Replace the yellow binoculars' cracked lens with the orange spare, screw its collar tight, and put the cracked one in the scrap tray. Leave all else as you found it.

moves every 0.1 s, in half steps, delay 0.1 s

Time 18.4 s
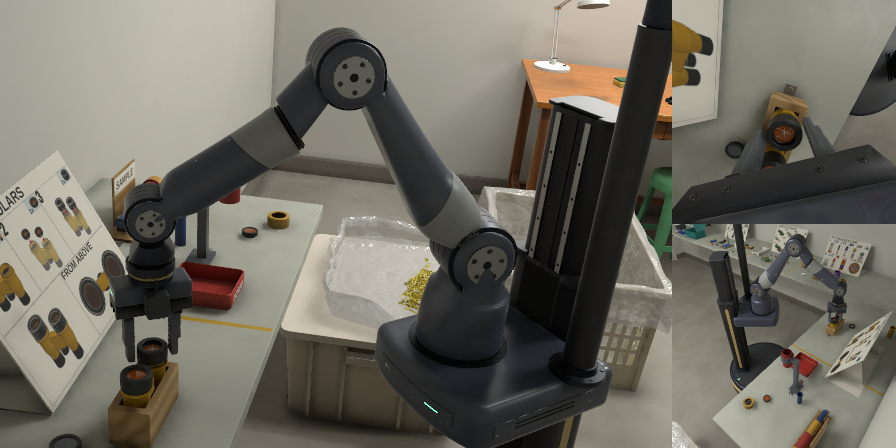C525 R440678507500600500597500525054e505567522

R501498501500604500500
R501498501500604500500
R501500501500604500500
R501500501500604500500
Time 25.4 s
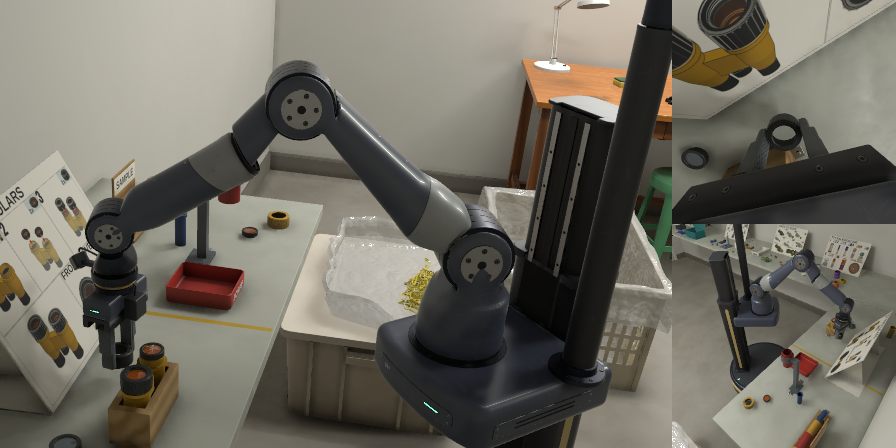C525 R424695522501600500532499595044e488583528

R501532501
R503514500
hold
hold
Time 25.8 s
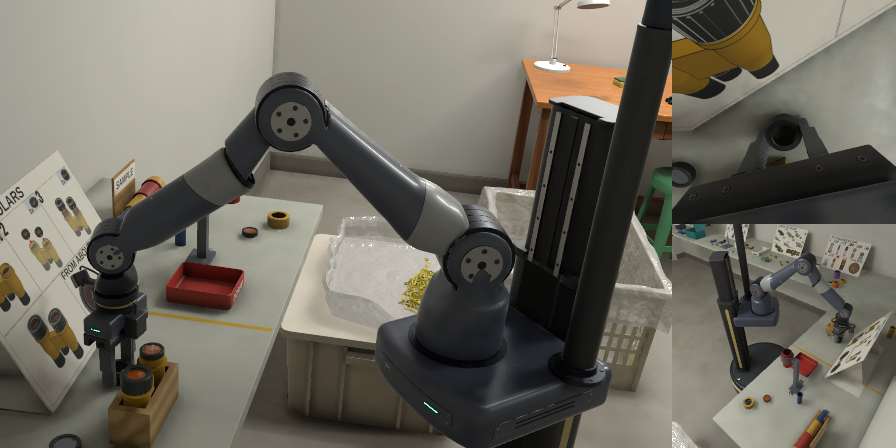C525 R424700523500600500532500595044e487585528

hold
hold
R501498501499500501510
R501498501499500501509
hold
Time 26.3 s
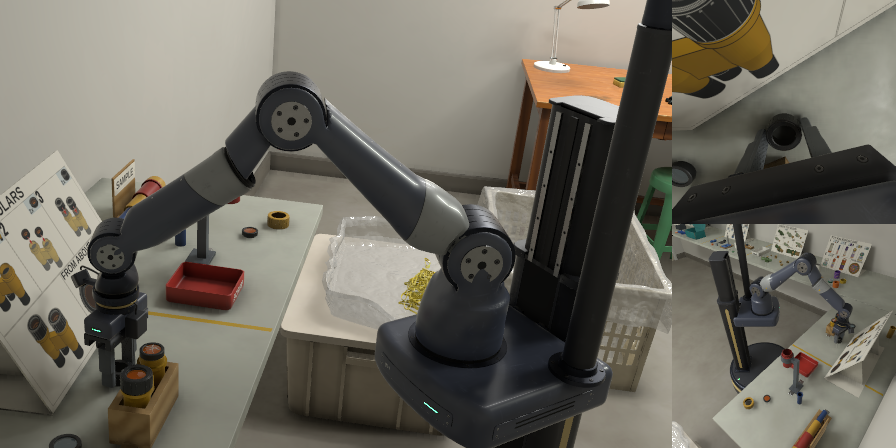C525 R424700523500600500532500595053e487585528

hold
R501496501
R501480501
R501460499
R506432497
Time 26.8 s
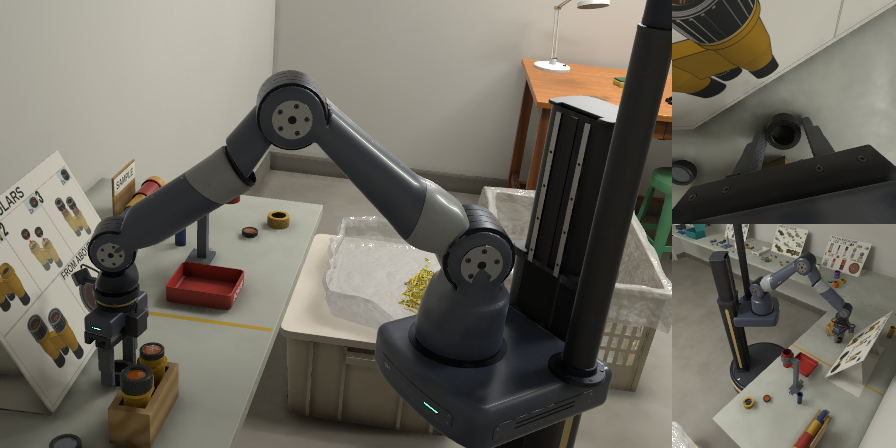C525 R424697523500600500532500595053e489582528

R508410494
R520400483500496500500
R532406470500492500500
R553430451500488500500
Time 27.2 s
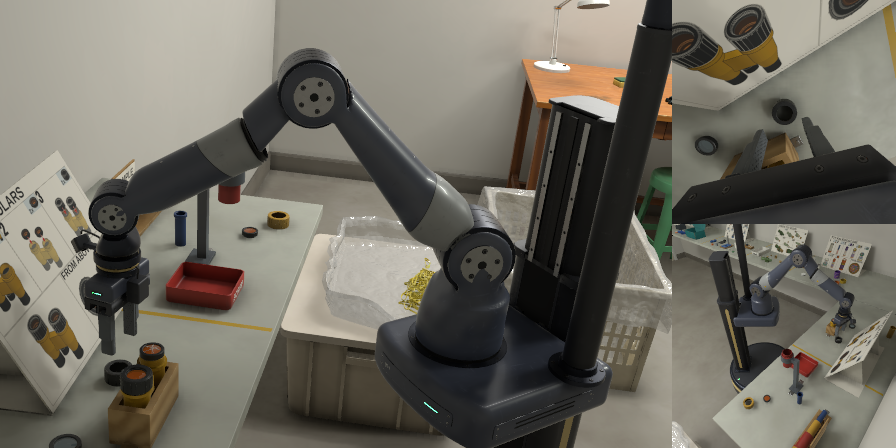C525 R426678520499600500531500595053e499571527

R569462438501484499500
R562498443501484499500
R543522461499488499500
R524530481
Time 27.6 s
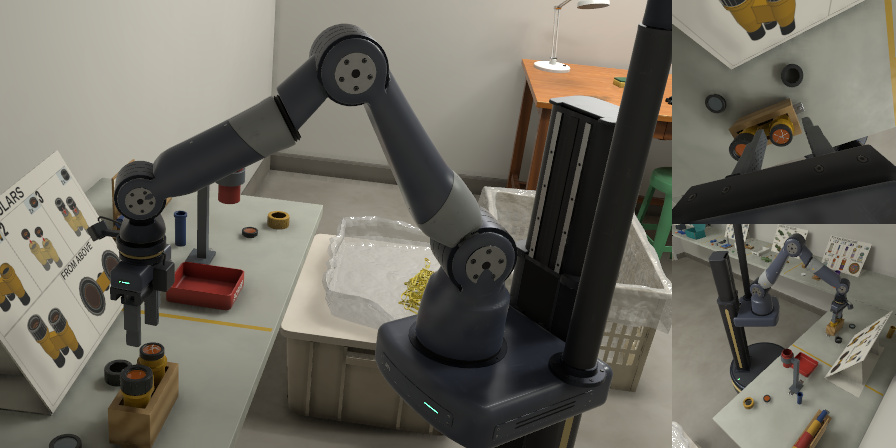C525 R439673508500600501520499598053e507565523

R508526494
R500514500
hold
hold
